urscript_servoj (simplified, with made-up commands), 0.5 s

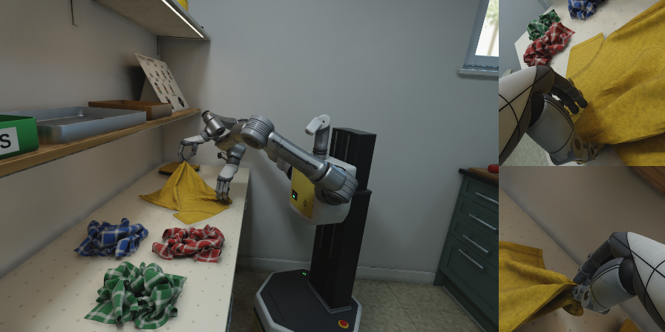R joints 91 88 -67 109 -107 64 -130, 629 -313 953, 27 0 -96, 96 -2 27, 0, tips 18 47 132, 22 64 135, 8 55 137, -11 53 131. L joints 125 14 -96 86 -76 98 -36, 470 -112 835, 0 0 -100, -57 -82 0, 54, tips 13 -16 134, 25 -86 135, 6 -86 135, -11 -87 131. Torso joints 460. Base. Camera 752 1070 1313, -31 -91 -26, -95 30 7
right: servoj([1.5908, 1.5429, -1.1709, 1.9046, -1.8608, 1.1198, -2.2603])
right: rq_move(255)
right: set_thumb([0.018, 0.047, 0.132])
right: set_index([0.022, 0.064, 0.135])
right: set_middle([0.008, 0.055, 0.137])
right: set_ring([-0.011, 0.053, 0.131])
left: servoj([2.1797, 0.2468, -1.6828, 1.5053, -1.3241, 1.7022, -0.6345])
left: rq_move(122)
left: set_thumb([0.013, -0.016, 0.134])
left: set_index([0.025, -0.086, 0.135])
left: set_middle([0.006, -0.086, 0.135])
left: set_ring([-0.011, -0.087, 0.131])
set_torso([0.460])
set_base([0.000, 0.000, 0.0000])

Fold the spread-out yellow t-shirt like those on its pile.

right: set_thumb([0.022, 0.077, 0.115])
right: set_index([0.021, 0.044, 0.126])
right: set_middle([0.006, 0.040, 0.128])
left: servoj([2.1666, 0.2366, -1.6901, 1.5083, -1.3345, 1.6907, -0.6219])
left: set_index([0.025, -0.087, 0.135])
